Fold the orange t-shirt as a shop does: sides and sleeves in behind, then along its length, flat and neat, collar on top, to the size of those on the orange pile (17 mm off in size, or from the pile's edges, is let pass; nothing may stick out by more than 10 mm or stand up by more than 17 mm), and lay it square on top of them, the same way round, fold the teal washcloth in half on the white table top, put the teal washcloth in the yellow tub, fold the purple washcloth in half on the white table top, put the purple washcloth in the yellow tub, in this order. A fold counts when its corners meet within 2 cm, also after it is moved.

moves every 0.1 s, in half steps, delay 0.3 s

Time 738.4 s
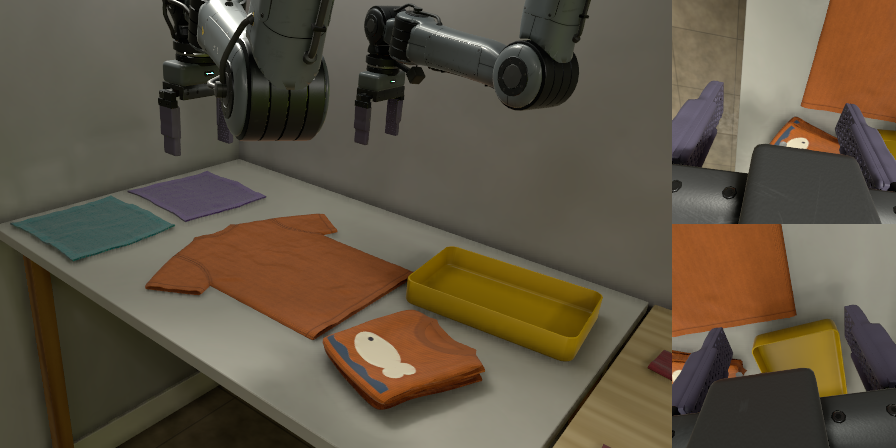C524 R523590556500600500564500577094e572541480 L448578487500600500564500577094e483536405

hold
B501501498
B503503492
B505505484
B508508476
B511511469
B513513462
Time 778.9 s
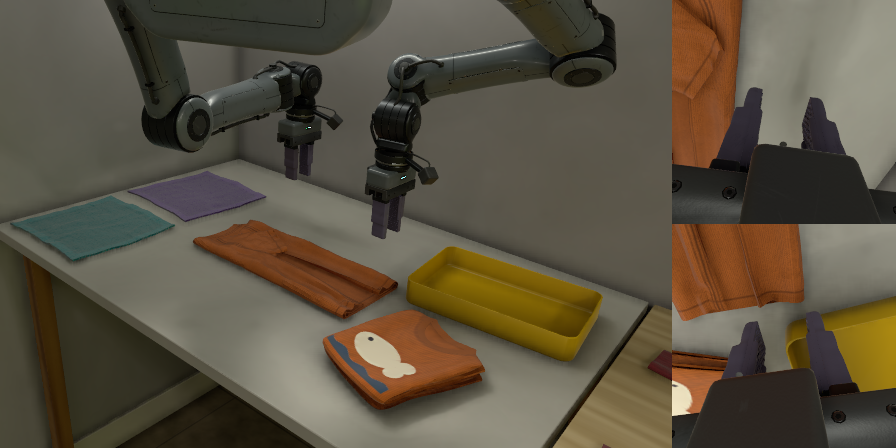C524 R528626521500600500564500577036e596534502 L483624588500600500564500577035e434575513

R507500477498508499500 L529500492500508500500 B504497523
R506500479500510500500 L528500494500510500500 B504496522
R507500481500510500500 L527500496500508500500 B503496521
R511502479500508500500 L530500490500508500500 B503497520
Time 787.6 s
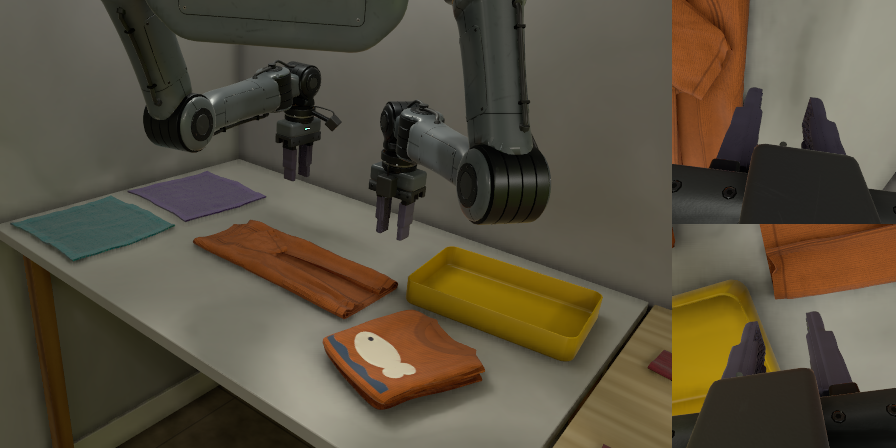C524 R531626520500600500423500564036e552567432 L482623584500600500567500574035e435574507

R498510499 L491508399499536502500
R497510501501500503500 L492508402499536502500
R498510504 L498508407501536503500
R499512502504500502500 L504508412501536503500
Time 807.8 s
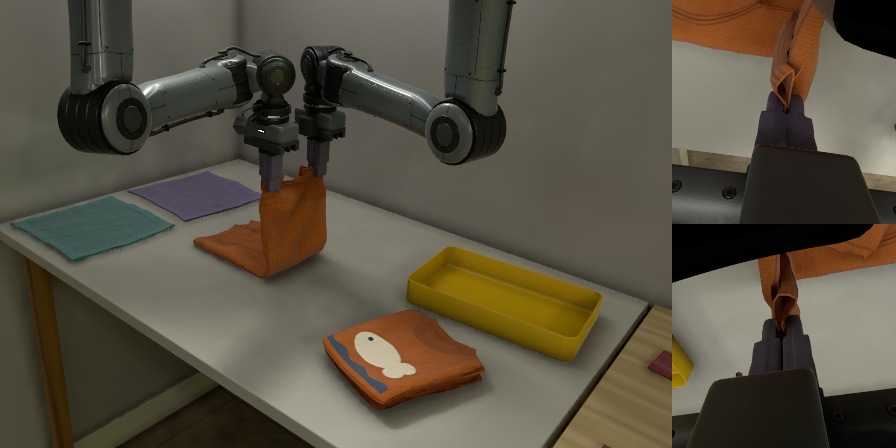C524 R494609551500600500423500564006e550563481 L472610528500600500577500436004e423560458

R513500493500506500500 L508500497500506500500 B503498517
R515500492500508500500 L508500497500508500500 B503497518
R516500490500508500500 L509500496500508500500 B503497519
R517500489498508499500 L513500493500508500500 B503497520
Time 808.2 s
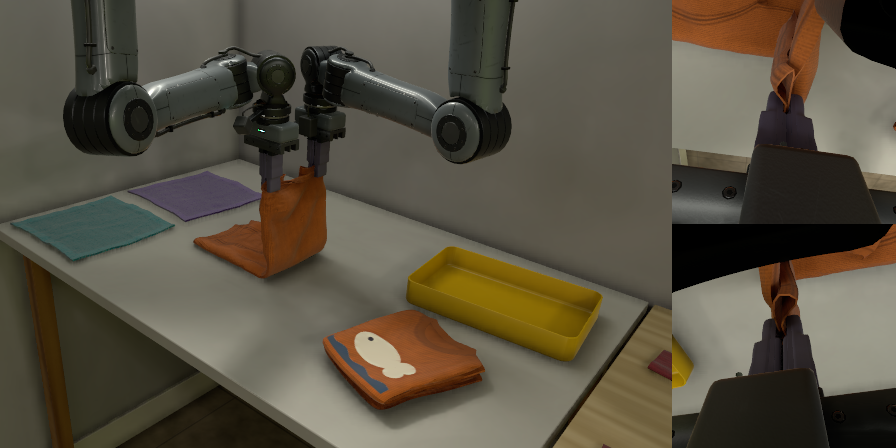C524 R494609551500600500423500564006e552562482 L473610528501600500577499436004e425560457

R516500490500508500500 L509500496500508500500 B504497521
R517498489500508500500 L509500496500508500500 B504497522
R520500488500510500500 L513500496500510500500 B504497522
R520500488500510500500 L512500495500510500500 B504497523
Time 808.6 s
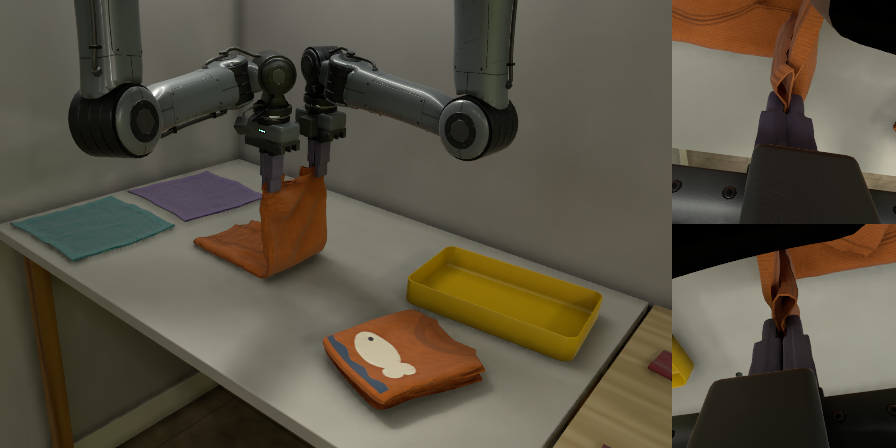C524 R494609551500600500423500564006e556562486 L473610528500600500577500436004e427560455

R519500489500508500500 L511500497500508500500 B504497524
R519500489500510500500 L513498497500508500500 B504496524
R520500488500510500500 L512500495498510499500 B504496524
R520500488500510500500 L514500494498510499500 B504497524
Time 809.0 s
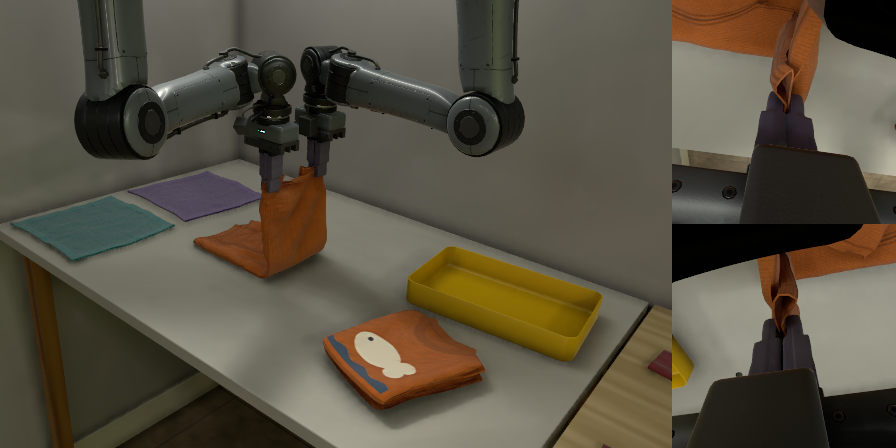C524 R494609551500600500423500564006e560561490 L472610528500600500577500436004e430561454

R520500488500510500500 L513500493500510500500 B504497524
R518500487500508500500 L510500494500510500500 B504497523
R520500488498508499500 L512500495500510500500 B504496523
R519500489500510500500 L512500495500510500500 B503496523
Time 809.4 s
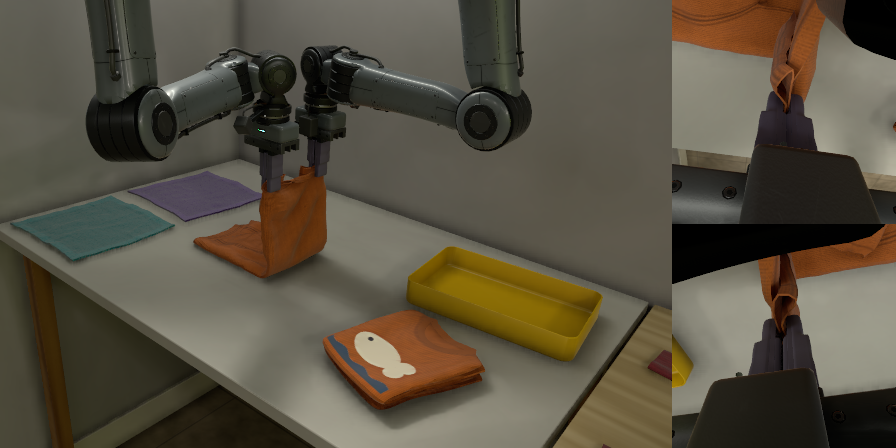C524 R494609552500600501423500564006e564560495 L473610528501600500577499436004e434561452

R519500489500510500500 L511500497500508500500 B503497522
R518500487500508500500 L512500495500508500500 B504497521
R514500489500508500500 L509500496500508500500 B504497521
R517500493500508500500 L510500498501508498500 B503497520
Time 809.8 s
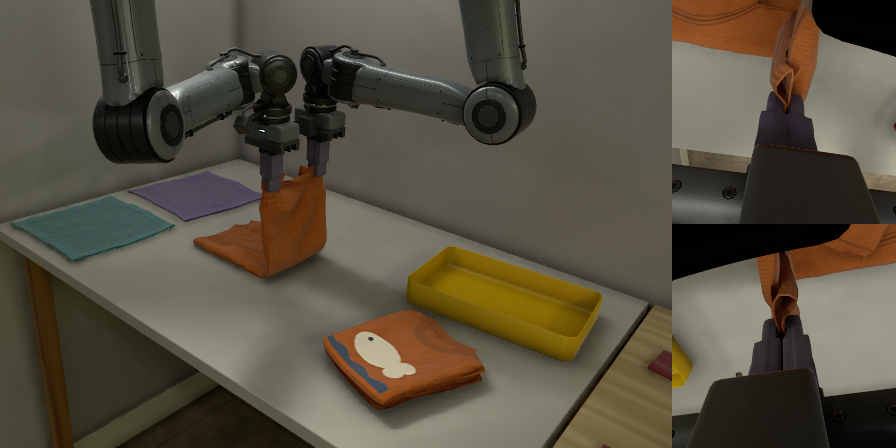C524 R494609552500600500423500564006e568558499 L473610528500600500577500436004e437561451

R516500490500508500500 L509500496500508500500 B503498519
R514500489500506500500 L507500495500506500500 B503498517
R513500493500506500500 L506500496500506500500 B503498516
R513500493500506500500 L508500497498506499500 B502497515
